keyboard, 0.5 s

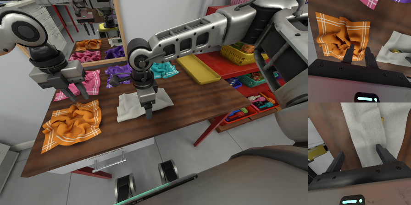R -35 328 253, 0 100 0, -31 0 95, 90. L -270 273 256, 0 100 0, 95 0 32, 31. Base. Head -17 50. Camera 1100, 0 77 64, 100 0 0

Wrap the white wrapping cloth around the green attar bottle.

R> a6 w16
